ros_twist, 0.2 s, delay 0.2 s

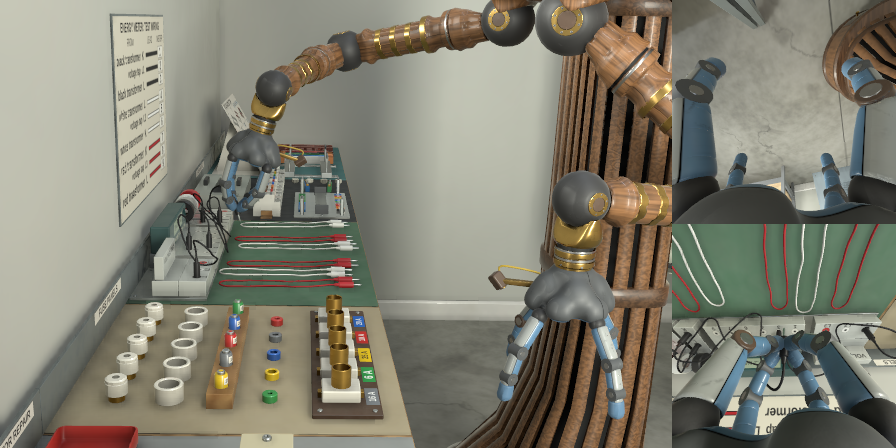R 721 -89 152, 29 0 -96, 69 69 21, 8, tips 0 -12 176, 12 0 176, 2 15 177, -16 -2 177. L 158 598 51, 0 0 -100, 45 -89 0, 195, tips 0 110 179, 110 0 179, 0 -110 179, -110 0 179. Base. Camera 550 1700 576, -3 -97 -25, -100 3 3

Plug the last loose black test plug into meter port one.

right_twist: {linear: {x: 0.124, y: 0.051, z: -0.092}, angular: {x: -0.04, y: -0.44, z: 0.04}}
right_gripper: {position: 0.000}
right_thumb: {thumb_x: 0.000, thumb_y: 0.000, thumb_z: 0.000}
right_index: {index_x: 0.000, index_y: 0.000, index_z: 0.000}
right_middle: {middle_x: 0.000, middle_y: 0.000, middle_z: 0.000}
right_ring: {ring_x: 0.000, ring_y: 0.000, ring_z: 0.000}
left_twist: {linear: {x: 0.000, y: 0.000, z: 0.000}, angular: {x: 0.00, y: 0.00, z: 0.00}}
left_gripper: {position: 0.195}
left_thumb: {thumb_x: 0.000, thumb_y: 0.000, thumb_z: 0.000}
left_index: {index_x: 0.000, index_y: 0.000, index_z: 0.000}
left_middle: {middle_x: 0.000, middle_y: 0.000, middle_z: 0.000}
left_ring: {ring_x: 0.000, ring_y: 0.000, ring_z: 0.000}
cmd_vel: {linear: {x: 0.000, y: 0.000}, angular: {z: 0.00}}
